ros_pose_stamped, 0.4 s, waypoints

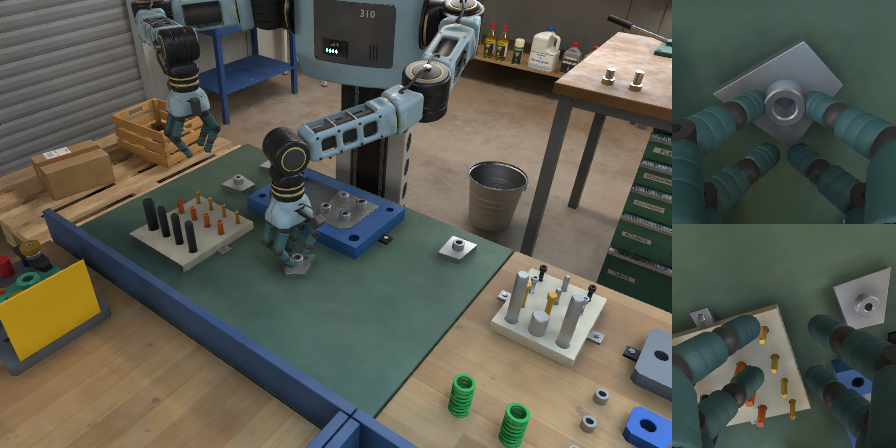R 433 -257 1016, 0 0 -100, -83 56 0, 27, tips 19 -22 131, 19 22 131, -19 22 131, -19 -21 131. L 581 36 910, 0 0 -100, 90 -44 0, 19, tips 19 18 131, 19 -17 131, -19 -10 129, -19 10 129. Base. Camera 1346 405 1570, -77 -28 -57, -35 94 1
right_pose: {position: {x: 0.4326, y: -0.2572, z: 1.0161}, orientation: {x: -0.469, y: 0.883, z: 0.001, w: 0.001}}
right_gripper: {position: 0.0272}
right_thumb: {thumb_x: 0.0186, thumb_y: -0.0215, thumb_z: 0.1309}
right_index: {index_x: 0.0186, index_y: 0.0218, index_z: 0.1308}
right_middle: {middle_x: -0.0186, middle_y: 0.0216, middle_z: 0.1312}
right_ring: {ring_x: -0.0186, ring_y: -0.0213, ring_z: 0.1310}
left_pose: {position: {x: 0.5810, y: 0.0359, z: 0.9095}, orientation: {x: 0.849, y: 0.529, z: 0.001, w: 0.000}}
left_gripper: {position: 0.0185}
left_thumb: {thumb_x: 0.0186, thumb_y: 0.0177, thumb_z: 0.1307}
left_index: {index_x: 0.0186, index_y: -0.0170, index_z: 0.1310}
left_middle: {middle_x: -0.0186, middle_y: -0.0102, middle_z: 0.1289}
left_ring: {ring_x: -0.0186, ring_y: 0.0102, ring_z: 0.1289}
base: {forward: 0.0000, left: 0.0000, turn_left: 0.000}

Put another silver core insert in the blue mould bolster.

right_pose: {position: {x: 0.4326, y: -0.2571, z: 1.0161}, orientation: {x: -0.469, y: 0.883, z: 0.001, w: 0.002}}
right_gripper: {position: 0.0271}
right_thumb: {thumb_x: 0.0187, thumb_y: -0.0213, thumb_z: 0.1309}
right_index: {index_x: 0.0186, index_y: 0.0220, index_z: 0.1308}
right_middle: {middle_x: -0.0186, middle_y: 0.0220, middle_z: 0.1313}
right_ring: {ring_x: -0.0186, ring_y: -0.0216, ring_z: 0.1311}
left_pose: {position: {x: 0.5790, y: 0.0348, z: 0.9219}, orientation: {x: 0.851, y: 0.525, z: 0.000, w: 0.000}}
left_gripper: {position: 0.0026}
left_thumb: {thumb_x: 0.0185, thumb_y: 0.0021, thumb_z: 0.1245}
left_index: {index_x: 0.0186, index_y: 0.0063, index_z: 0.1199}
left_middle: {middle_x: -0.0186, middle_y: 0.0056, middle_z: 0.1206}
left_ring: {ring_x: -0.0186, ring_y: -0.0054, ring_z: 0.1218}
base: {forward: 0.0001, left: 0.0000, turn_left: 0.000}
